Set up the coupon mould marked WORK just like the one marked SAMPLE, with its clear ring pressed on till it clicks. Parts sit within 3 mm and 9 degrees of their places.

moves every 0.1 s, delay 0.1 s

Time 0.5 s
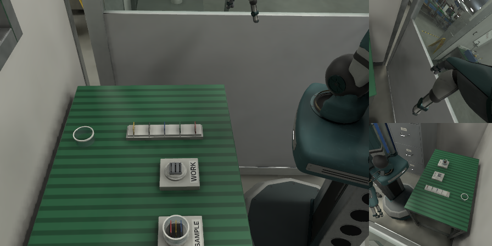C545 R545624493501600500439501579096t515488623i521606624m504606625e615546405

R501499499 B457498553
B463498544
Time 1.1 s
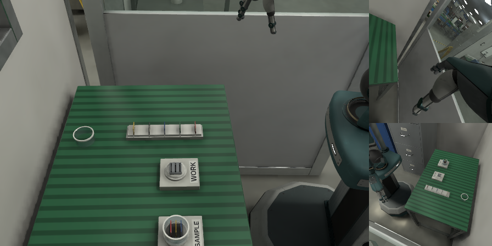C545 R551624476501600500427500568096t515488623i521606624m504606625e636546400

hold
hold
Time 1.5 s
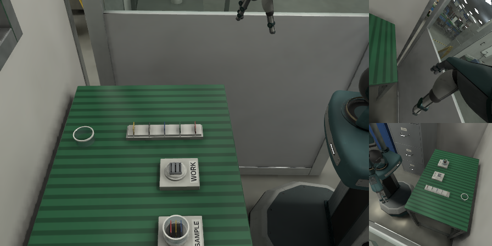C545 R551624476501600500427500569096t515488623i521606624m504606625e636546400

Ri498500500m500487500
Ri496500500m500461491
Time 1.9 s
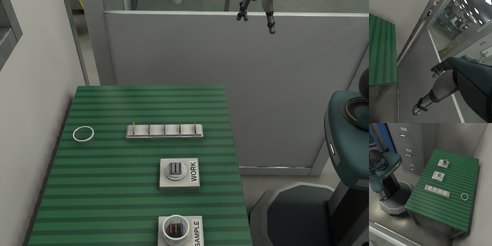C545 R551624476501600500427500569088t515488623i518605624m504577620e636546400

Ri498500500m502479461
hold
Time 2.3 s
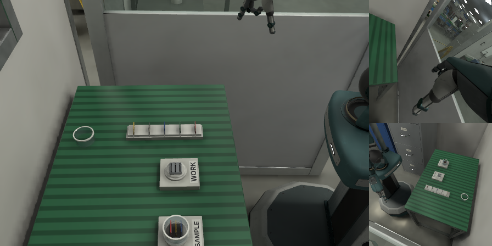C545 R551624476501600500427500569072t515488623i516605624m506544575e636546400

R495504493500498501500t500509501i500491501
R489510485500496501500t500511501i500489501
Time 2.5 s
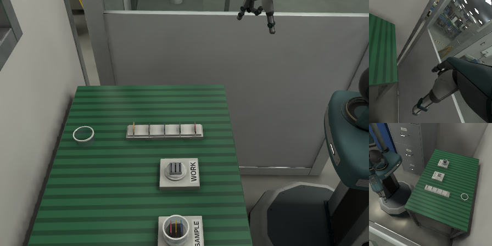C545 R551624476501600500427500568071t515488623i515605624m506544575e636546400

R483515477500493502500t500513500i500487499
R478519470499492502500t500511496i500487490
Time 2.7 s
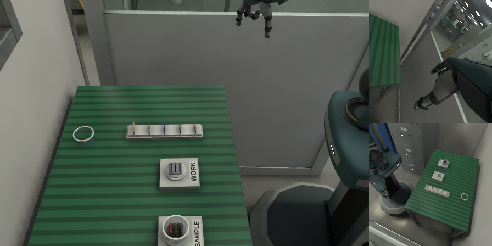C545 R548626472500600500424499565057t515497624i516595625m506544575e636546401

R475521467499491502500t500512490i500485483
R474521466499490503500t500512484i500489486
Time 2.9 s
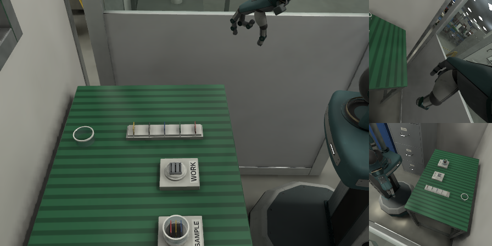C545 R543631465498600500420499560044t515505622i516584619m506544575e636545402

R474521464499491503500t501510486i501490492
R474521464498491503500t501512492i501490498
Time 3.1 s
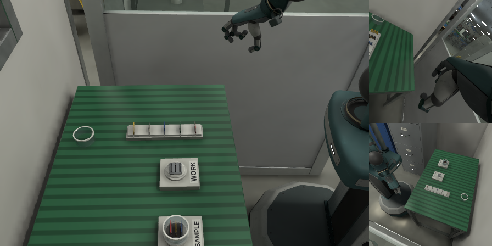C545 R538635459496600499416497554032t516514612i516577609m506544575e635545405

R473522464498491503500t501510497i502488500
R473522464498491503500t501511499i501490500
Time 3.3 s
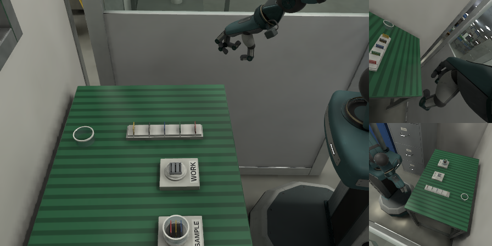C545 R531641450494600498412496547019t517522607i517568608m506544575e630544409

R474521464498491503500i501495500
R474521464498491503500t500505500i500497500
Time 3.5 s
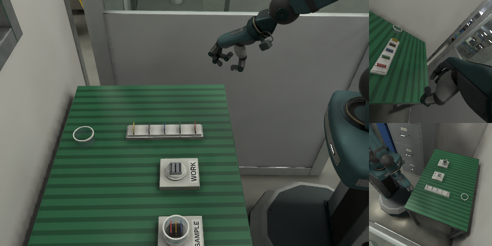C545 R527645444493600497410495543012t517527606i518564608m506544575e628544410

R474521464498492503500t500502500i500499500
R474522464498492503500t500500498i501493497m500500498
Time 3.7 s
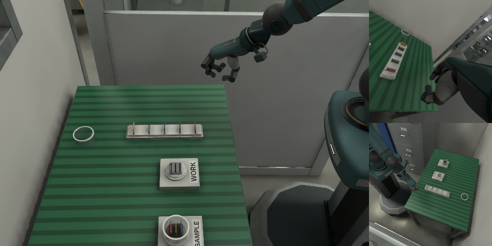C545 R522649437492600495407494537009t517530607i518563608m506544575e622544412

R475522464498493502500t501500500i500499500m499500500
R475522464497493502500t501504498i501496498m500500499
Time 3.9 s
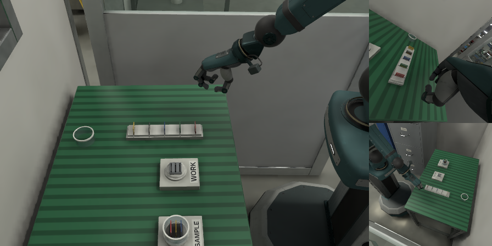C545 R516654430491599494405493532007t517530606i518559607m506543573e615544414

R475524465498494502500t501511496i502492496m500500497
R478526469498494502500t500501501i500502501m500500501
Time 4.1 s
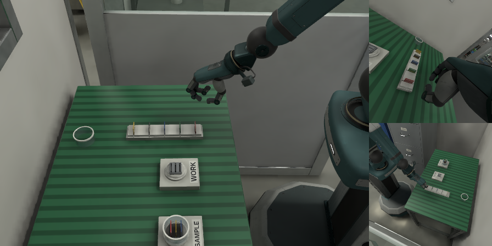C545 R511659423490599491404493527004t518532605i519558606m506543573e608545414

R484524477498496502500m500500502
R490520485499498502500
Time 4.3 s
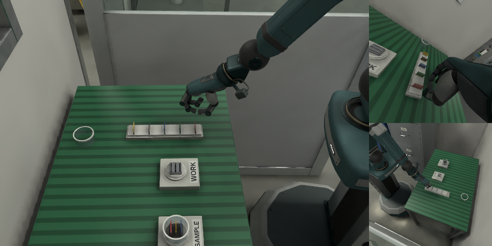C545 R507664417489599490403492523000t518535605i519557606m506543573e599547414

R495512492
R499504497500499500500i499501500
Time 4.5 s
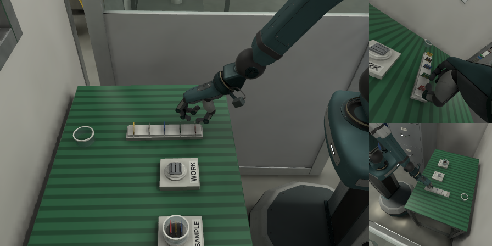C545 R505668415489599489403491522005t518532606i519561608m506543574e594549414

hold
hold
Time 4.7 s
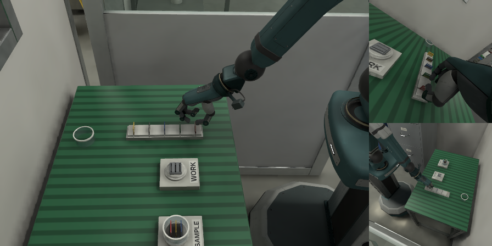C545 R505669414489599489403491522006t518532607i518561608m506543574e593550414

R502505500t500505500i501495500
R505509501
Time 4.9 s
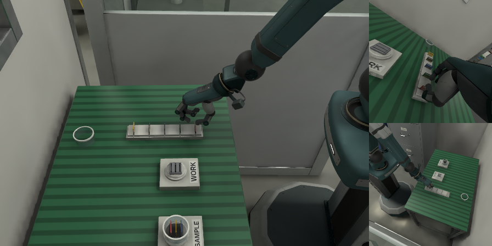C545 R505669414489599489403491522005t518532607i518561608m506543574e593550414

R504509501i501495500
R501508500i500495500
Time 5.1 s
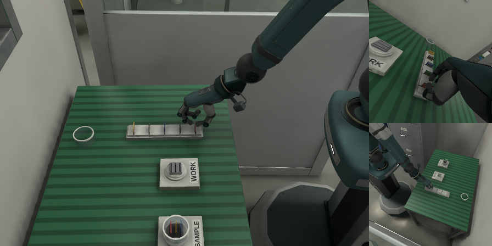C545 R506671414489599489403491522000t518536607i519557608m506543574e592550414

R500506500i500495500
Rt499501500i500495500
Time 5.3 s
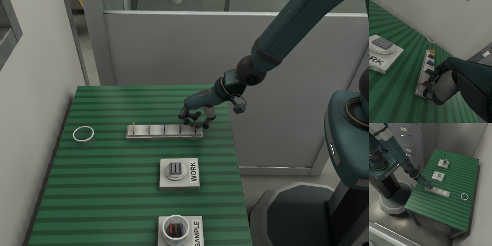C545 R506673414489599489403491522000t518537607i519555608m506543574e590551414

Rt500502500
Rt500499500i500499500
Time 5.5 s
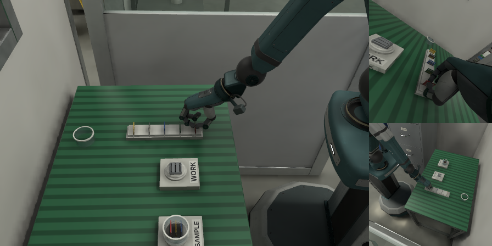C545 R506673414489599489403491522000t518537607i519552608m506543574e590551414

Rt500502498i500498498m500500499
Rt501504497i501496497m500500497
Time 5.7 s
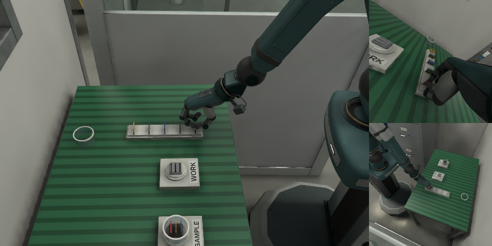C545 R506673414489599489403491522000t518537607i519552608m506543574e590551414

hold
Rm500500497
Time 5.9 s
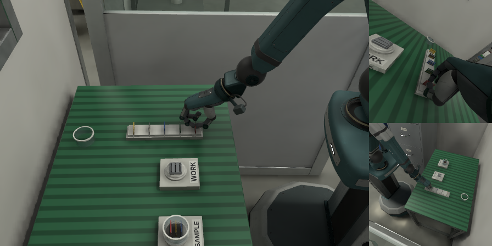C545 R506673414489599489403491522000t518538606i519552608m506543572e590551414

Rm500500497
Rm500500497
Rm500500497
hold
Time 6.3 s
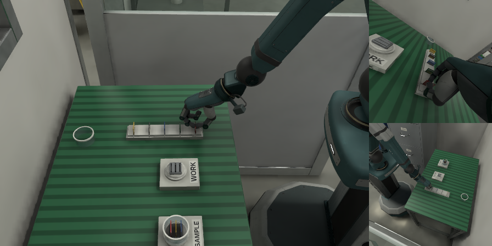C545 R506673414489599489403491522000t518538606i519552608m507544568e590551414

R500499501m500500497
R500495501
R500489500m500500497
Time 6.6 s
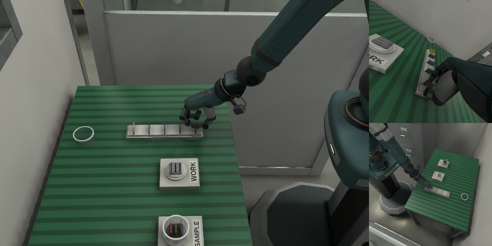C545 R506673414489599489403491522000t518538606i519552608m507544567e590551414

R498478496499500501500
R495470489499499501500
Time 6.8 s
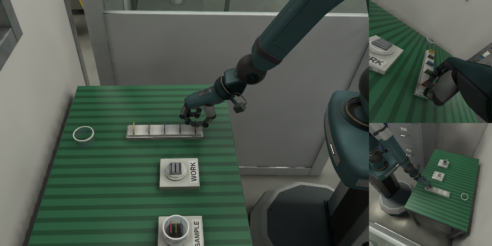C545 R506671414489599489403491522000t518538606i519551607m507544565e592550414

R489478473497497501500m500501499
R482490458495495502500
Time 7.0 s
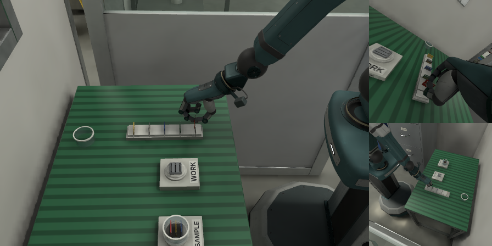C545 R505664412488599488403491521000t518538606i519551607m507544564e597548413

R479498451494495502500
R479500449494495503500
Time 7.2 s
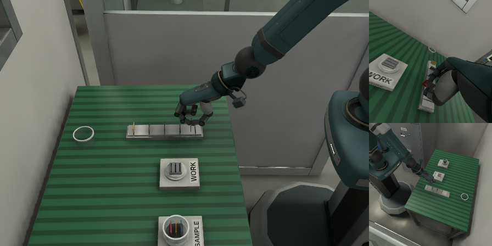C545 R501662404487598485402490518000t518538606i519551607m507544563e596548411

R480500448494495503500
R480501450494496502500
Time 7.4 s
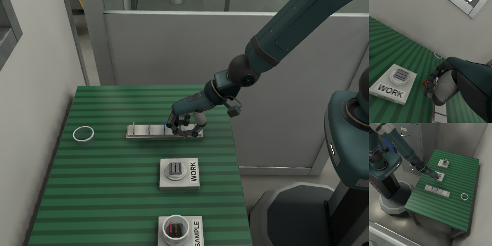C545 R497662393486597480402489515000t518538606i519551607m507545563e592550409

R485506462495497502500
R492510476
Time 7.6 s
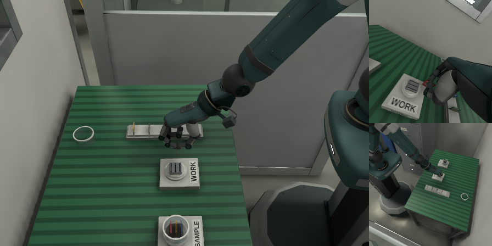C545 R492662382486596476401489512000t518538606i519551607m507545563e588552406

R497508488498499501500
hold
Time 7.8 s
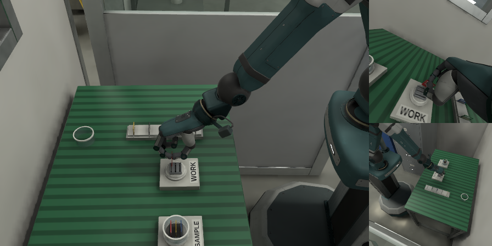C545 R490664377485595473401488511000t518538606i519551607m507545563e585553404

hold
hold
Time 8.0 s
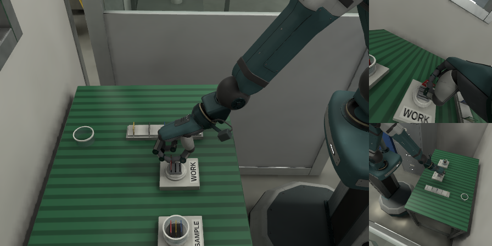C545 R490665376485595473401488511000t518538606i519551607m507545563e584554403

R500502500
R500504500
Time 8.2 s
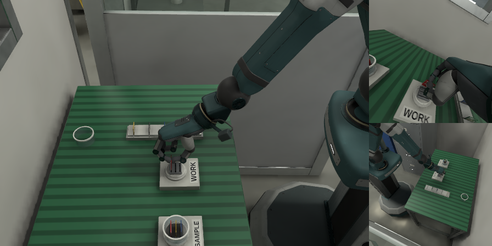C545 R490665376485595473401487511000t518538606i519551607m507545563e584554403

R500505500
R500505501
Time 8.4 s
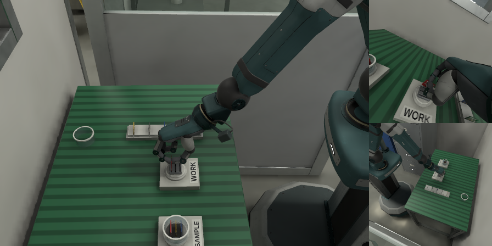C545 R490666376485595472401487511000t518538606i519551607m507545563e584554403

R500504503
R500502504
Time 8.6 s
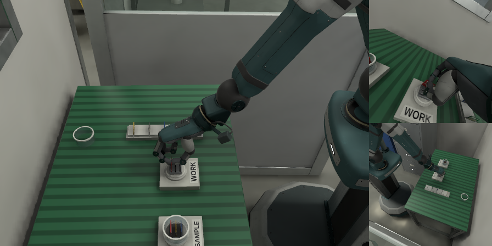C545 R490667376485595473401487511000t518538606i519551607m507545563e583555403

R500501502500500499500
R500502501
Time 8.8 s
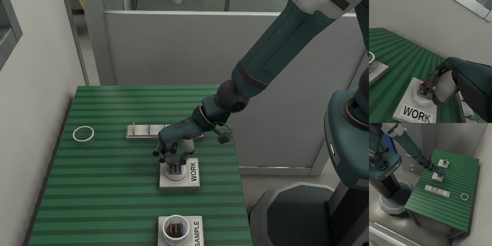C545 R490667377485595473401487511000t518538606i519551607m507545563e583555403

R500502500500500500500
hold
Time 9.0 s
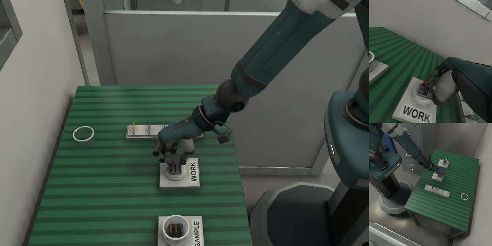C545 R490668377486595473401488511000t518538606i519551607m507545563e582555403

hold
Rt500502499i500498499
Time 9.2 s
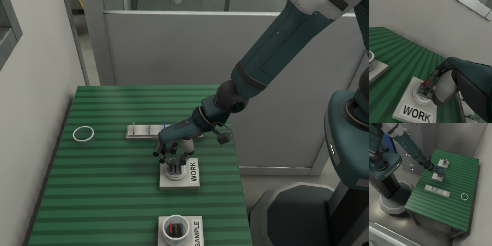C545 R490668377485595473401488511000t518538606i519551607m507545563e582555403

R500499500t500499500i500499500
Rt500498500i500502500
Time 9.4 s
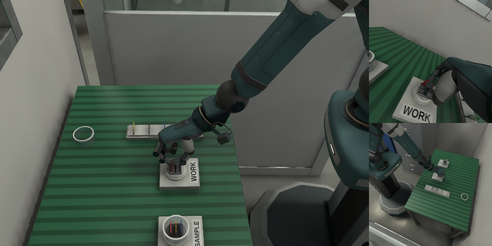C545 R490668377485595473401488511000t518538606i519551607m507545563e582555403

Rt500495501i500505500
Rt500493502i499511500m500500502
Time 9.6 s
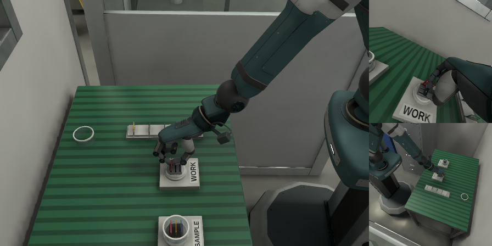C545 R490668377485595473401488511000t518537606i519552608m507545563e582555403

Rt500495500i499509500m500500506
Rt500499500i499505500m500498507
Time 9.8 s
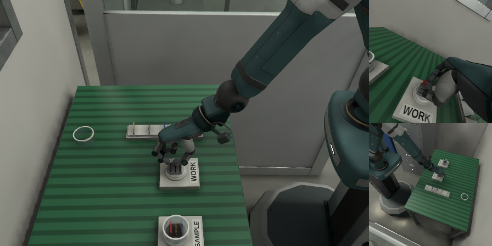C545 R490668377485595473401488511003t518533607i519557608m507545564e582555403

Rm500499507
R500499501m500500505
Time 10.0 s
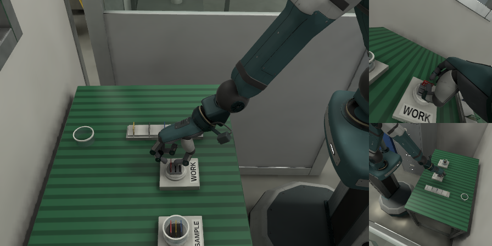C545 R490668377485595473401488511007t518531606i518562608m507544569e582555403

R500498501
R500497500
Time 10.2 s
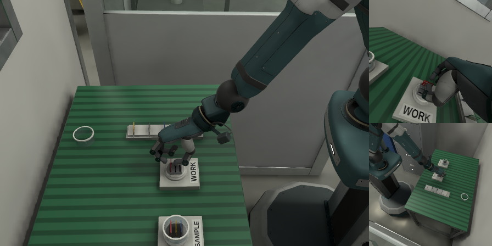C545 R490667377485595473401488511006t518532607i518562608m507543572e583555403

R500496500
R500492500m500500501
